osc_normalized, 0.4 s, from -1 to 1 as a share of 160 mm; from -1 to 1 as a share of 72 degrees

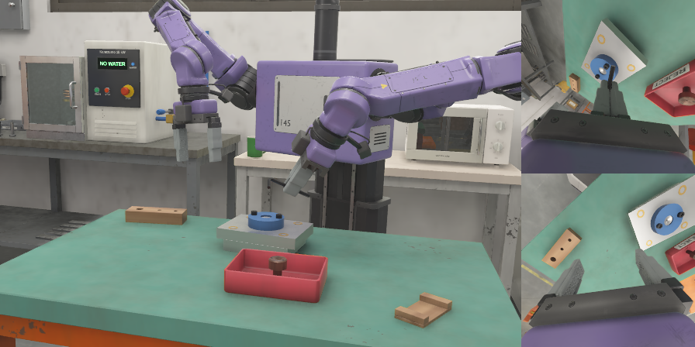R 423 -82 176, 0 11 -99, 0 99 11, 94. L 407 165 141, 1 -57 -82, 72 58 -39, 5. Base. Camera 1257 769 360, -77 -62 -18, -63 78 2

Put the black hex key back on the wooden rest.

[0.001, -0.044, 0.001, -0.032, -0.005, 0.003, -1.00, 0.177, 0.623, -0.070, 0.140, -0.263, -0.523, 1.00, 0.000, 0.000, 0.000]
